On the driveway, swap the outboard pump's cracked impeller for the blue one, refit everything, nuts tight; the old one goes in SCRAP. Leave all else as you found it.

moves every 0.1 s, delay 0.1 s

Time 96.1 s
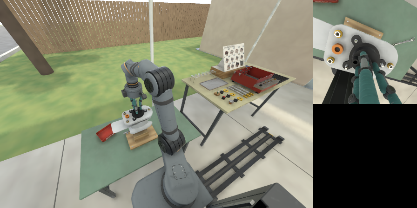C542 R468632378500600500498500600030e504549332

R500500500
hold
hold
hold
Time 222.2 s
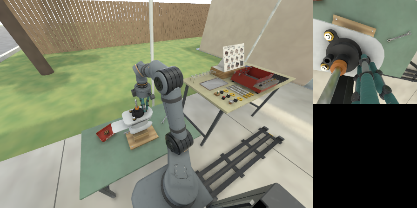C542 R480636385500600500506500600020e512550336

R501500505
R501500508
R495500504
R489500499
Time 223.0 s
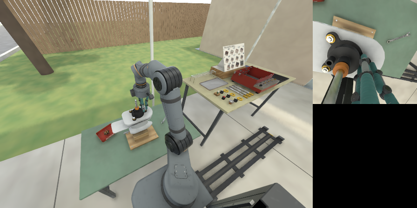C542 R480636382500600501506499600020e513550334

R507500512
R501500517
R491500508
R484500499
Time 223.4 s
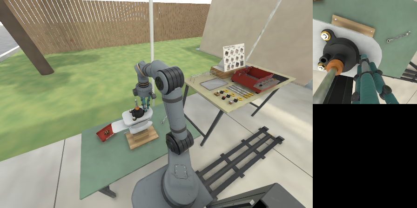C542 R481636386500600498506502600021e511551338

R486500492
R491500487
R495500492
R503500502
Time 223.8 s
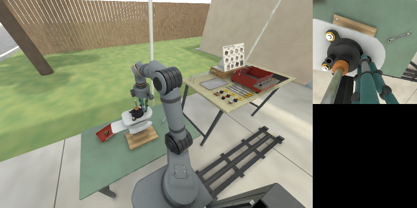C542 R480636383501600501505499600021e513550335

R502500504
hold
hold
hold
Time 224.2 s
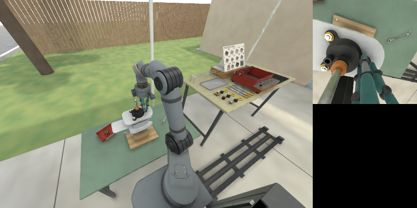C542 R480636384500600500506500600020e512550336

R500493500
R501487500500501500500
R506486503500507500500
R511489505500513500500e507501502
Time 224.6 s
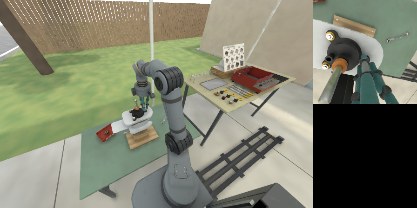C542 R481632385500600500508500600020e513550335

R513493508500516500500
R514495509500518500500
R513496509500518500500
R513497510500518500500
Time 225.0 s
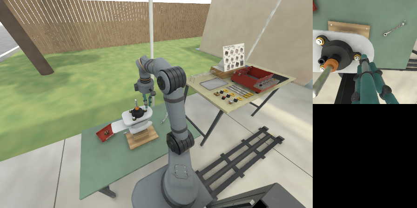C542 R487629389500600500536500593020e516550337

R514497511500519500500
R513496511500519500500
R513496511500518500500
R513497510500518500500
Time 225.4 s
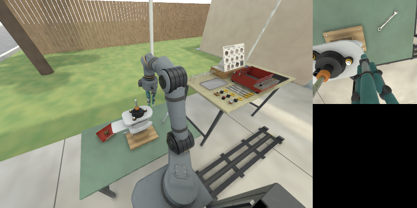C542 R493627393500600500561500580020e517551339

R512498510500519500500
R511499510500518500500
R511501511500518500500
R511502511500518500500
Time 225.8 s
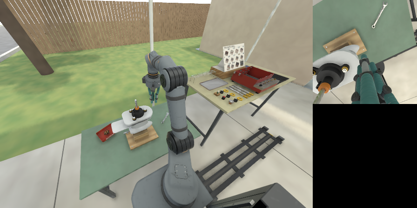C542 R498627397500600500578500562020e519552342

R510504510500518500500
R510507510500519500500
R510511511500519500500
R510514513501518500500
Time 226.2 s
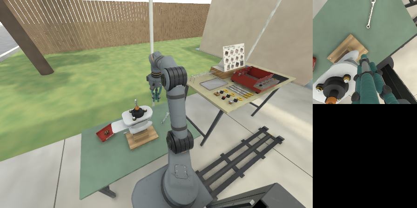C542 R503630403500600499594501534020e519554346

R509516513501518500500
R509517512500518500500
R508518511500518500500
R507519510501518500500
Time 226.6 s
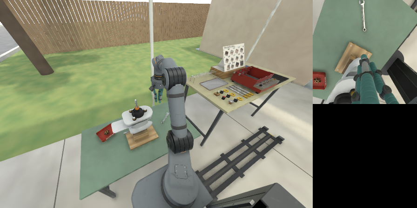C542 R506636407500600499600500510020e520556351

R506520509501518500500
R506521510500519500500
R507522511500519500500
R507523512501518500500
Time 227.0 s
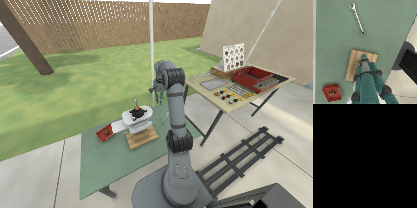C542 R509647412500600499597500478020e520560356

R507522511501518500500
R507522511501518500500
R507522511501518500500
R508523511500519500530
